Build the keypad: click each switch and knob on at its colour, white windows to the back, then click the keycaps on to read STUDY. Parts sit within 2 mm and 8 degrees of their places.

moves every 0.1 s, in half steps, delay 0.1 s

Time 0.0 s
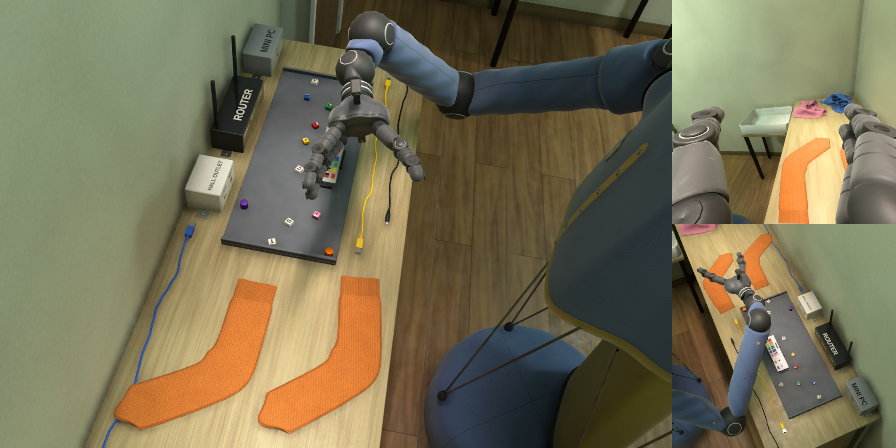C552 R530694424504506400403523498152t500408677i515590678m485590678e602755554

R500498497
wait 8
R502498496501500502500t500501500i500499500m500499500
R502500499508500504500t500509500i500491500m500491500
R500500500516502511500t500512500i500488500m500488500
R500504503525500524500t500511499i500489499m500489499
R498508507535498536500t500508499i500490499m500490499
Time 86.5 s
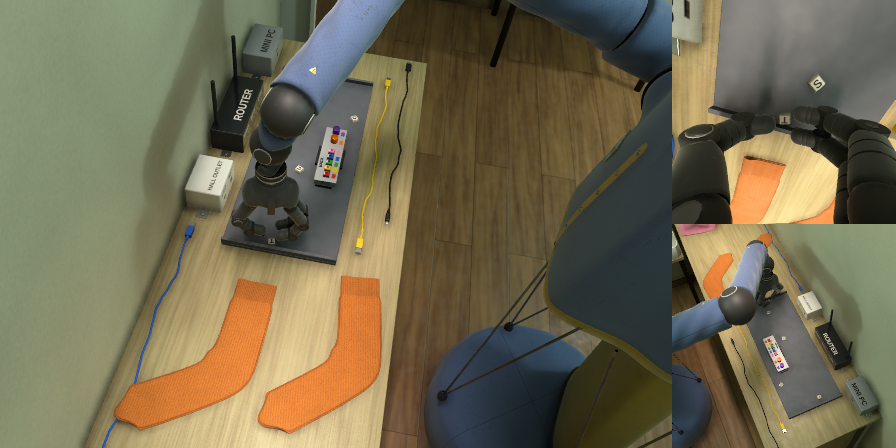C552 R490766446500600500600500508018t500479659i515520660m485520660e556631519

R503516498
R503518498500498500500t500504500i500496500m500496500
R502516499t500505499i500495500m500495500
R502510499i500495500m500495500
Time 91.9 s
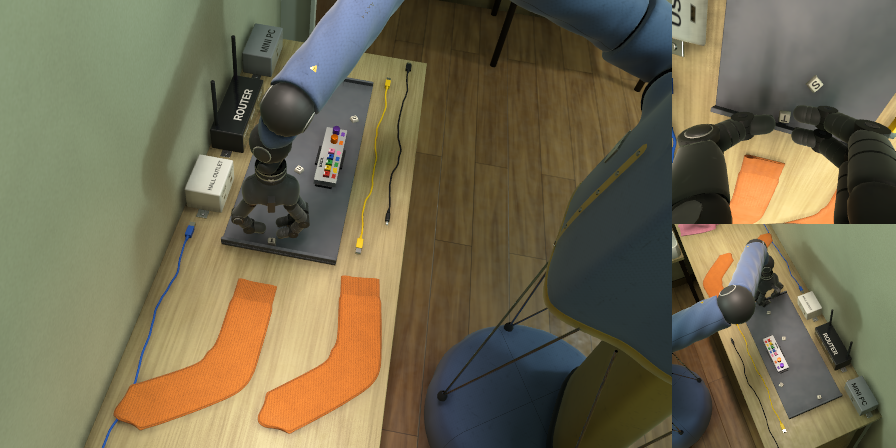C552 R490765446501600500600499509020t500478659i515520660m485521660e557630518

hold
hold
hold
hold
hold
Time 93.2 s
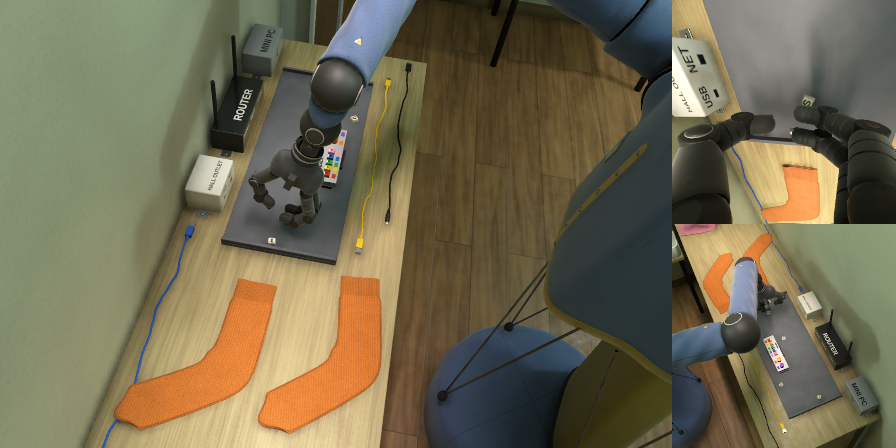C552 R493760459468595499586528457020t500478659i515520660m485520660e566630542

R517494562470572517500
R516496561470572510500
R516500561468572501500e537530562
R513500560468572494500
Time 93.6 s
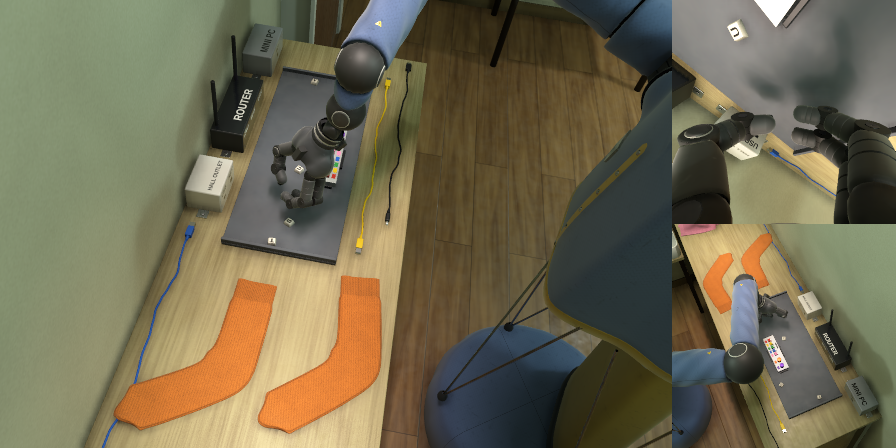C552 R497759475458591500539518410020t500478659i515520660m485520660e578638564

R513502560471570484500
R513506560473572478500
R510506560477574472500e512520519
R509510558480572467500
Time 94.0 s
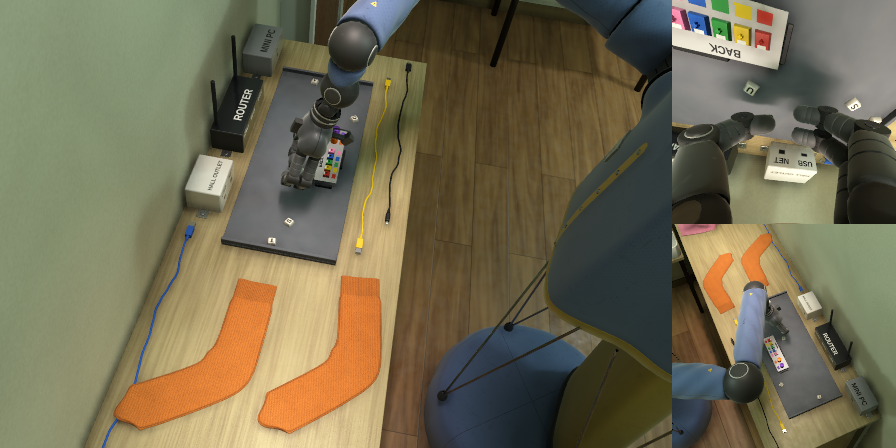C552 R500761489472596500486496401020t500478659i515520660m485520660e583643572

R507514550488564467500
R507520540493552468500e479508478
R502514523498534474500e472482463
R501506512500516480500e474484465
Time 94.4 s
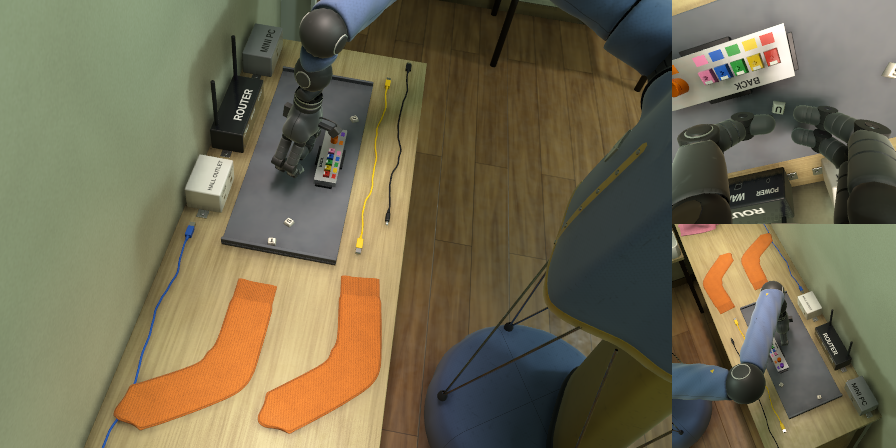C552 R501765498493600499450496413020t500478659i515520660m485520660e582646571

R501502502502506489500
hold
hold
hold
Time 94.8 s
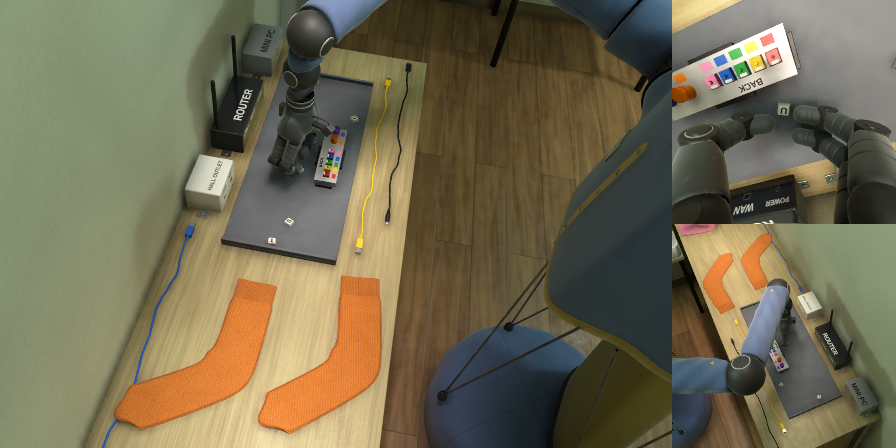C552 R502766499500600500446500416020t500478659i515520660m485520660e579643566

hold
R500502497
R500510500502502499500
R500516500
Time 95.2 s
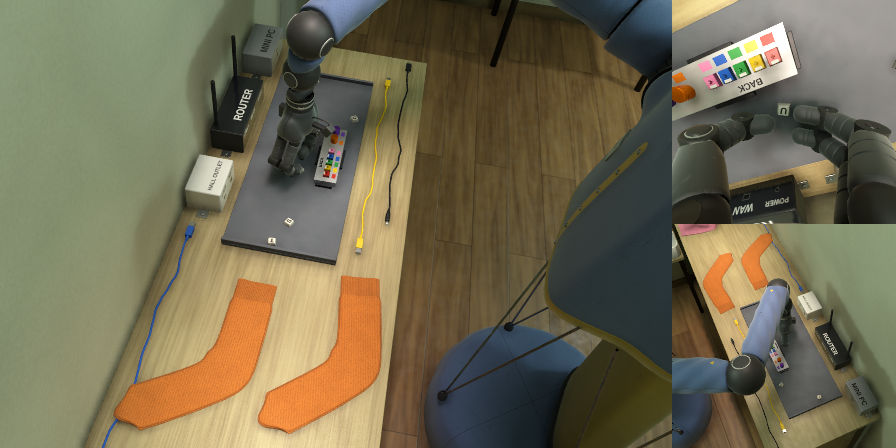C552 R501767499500600500446500416020t500478659i515520660m485520660e578644566

R502518499500502500500t500504500i500496500m500495500
R502514499t500505500i500495500
R502508499i500495500m500495500
R502504496t500504500i500495500m500495500
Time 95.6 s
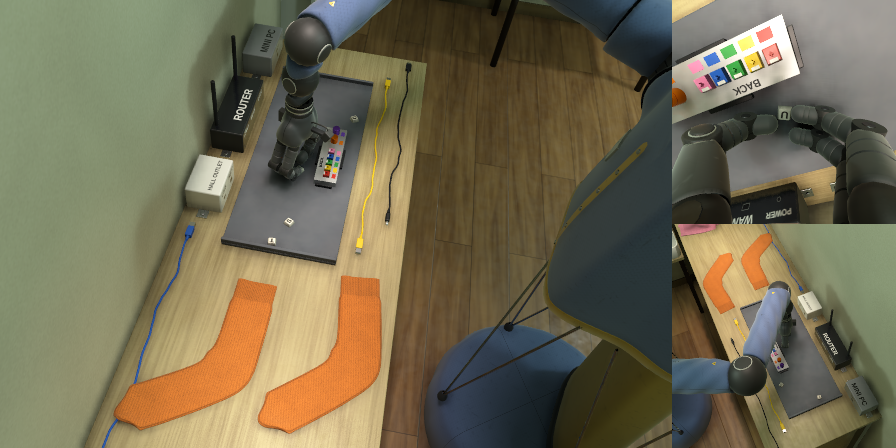C552 R501770499500600500445500417011t500482659i515516660m485516660e577646566

Rt500503500i500495500m500495500
Rt500499500i500499500m500495500
Rm500494499
Rt500501499i500498499m500499500
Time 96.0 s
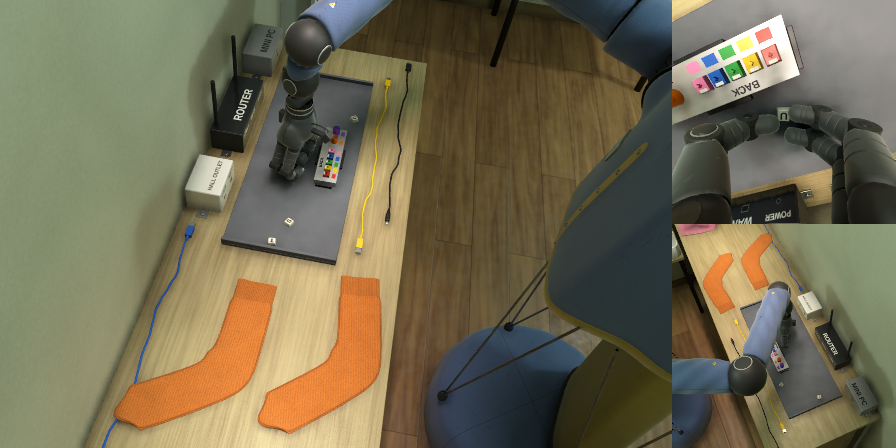C552 R502771499500600500445500417007t500482659i515514661m485510660e577647566

Rt500503498i500497498m500500499
Rt500504498i500496498m500500499
hold
R502496499t500504498
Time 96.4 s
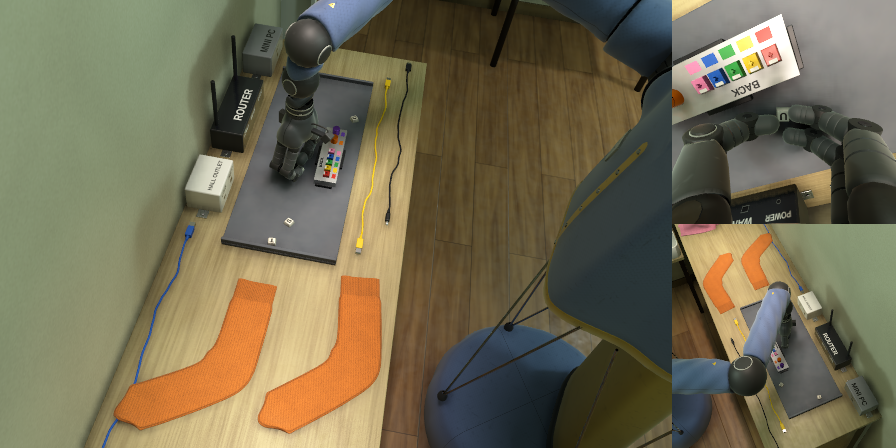C552 R502771499500600500445500417006t500483659i515514661m485509659e577647566

R507490500500496500500
R516480501500492500500
R535462504500480500500
R555448506500470500500e536456528
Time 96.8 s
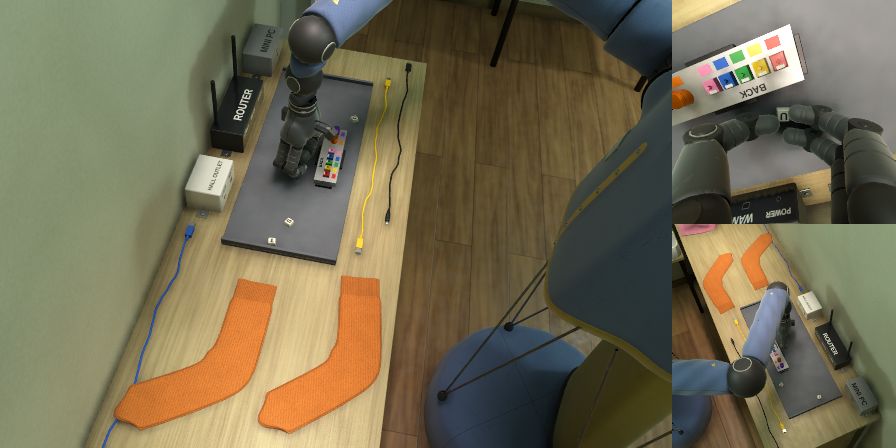C552 R504768499500600500449500414006t500483659i515514661m485509659e579645567

R564450509500464500500
R562464509500466500500
R542488506500476497500
R521506502500486497500
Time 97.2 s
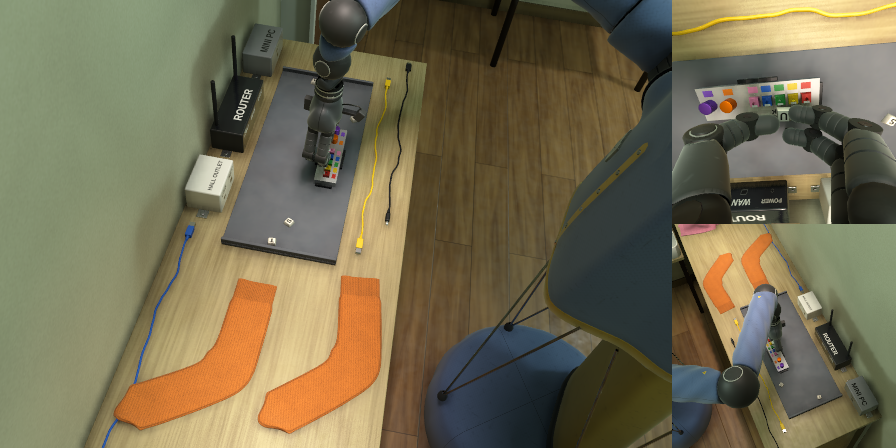C552 R518759502499600500473500404006t500483659i515514661m485509659e588636575

R508512497
R503506498
hold
R500498497
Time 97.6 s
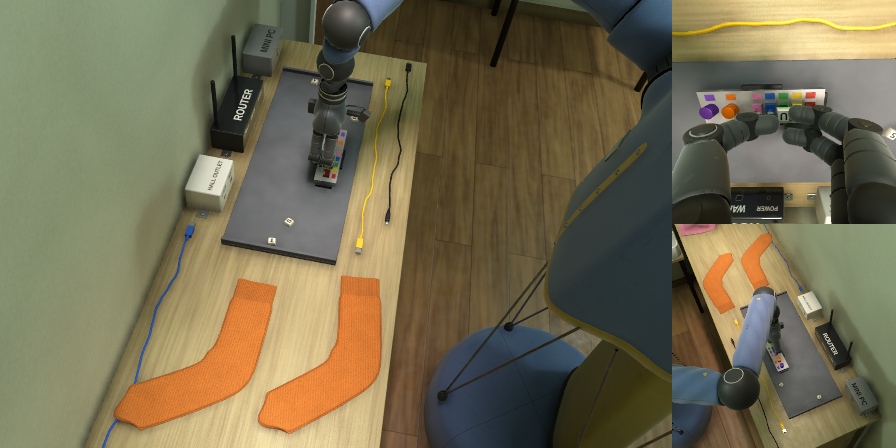C552 R519762502500600500475500403006t500483659i515514661m485509659e588637575

R500498497
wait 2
R500500497
R500504497
R500508497
R500508497
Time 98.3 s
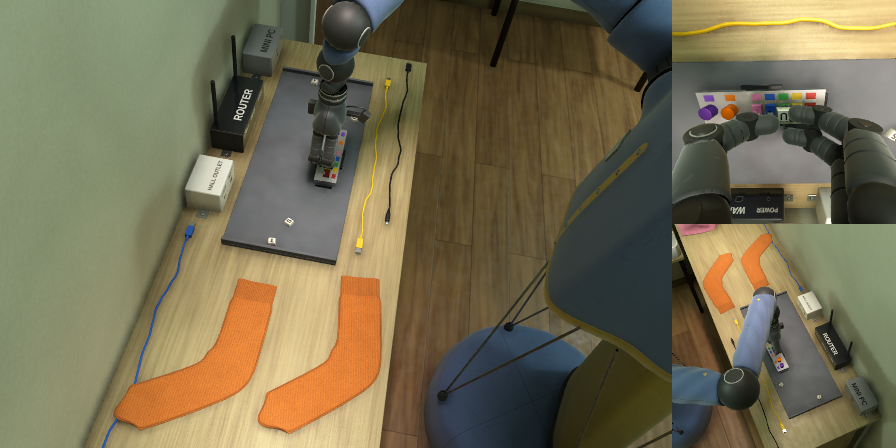C552 R519762502500600500475500403006t500483659i515514661m485509659e588638575

R503506498
R503504498
R500504497
hold
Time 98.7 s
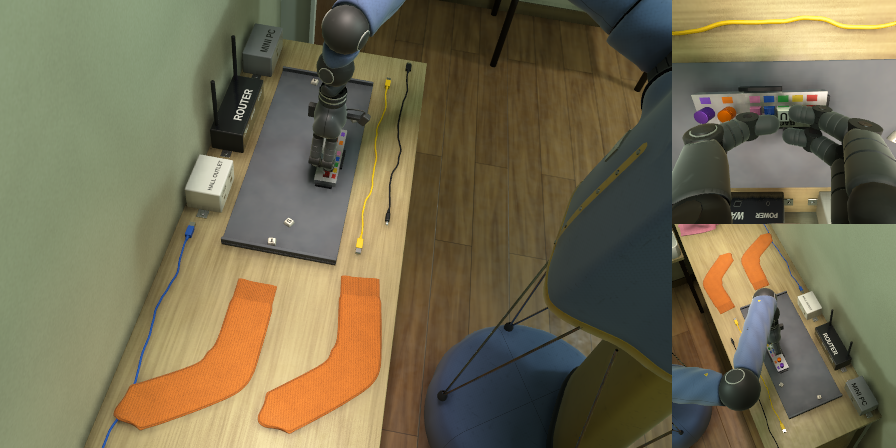C552 R519764502500600500475500403006t500483659i515514661m485509659e588639575

R500500497
hold
hold
R502502499t500507496i500493496m500497498
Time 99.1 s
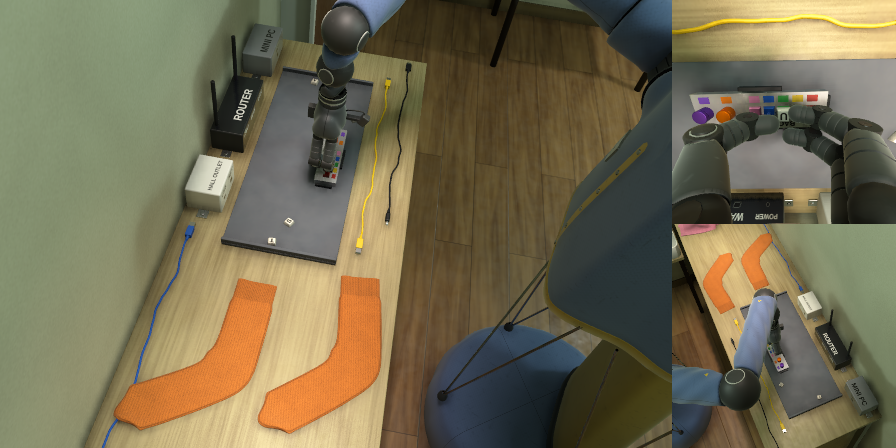C552 R519765502500600500475500403006t500483659i515514661m485509659e587639575

R502504499t500512494i500489494m500493496
R502508499t500515492i500486493m500491495
R502514499t500514492
R502520499
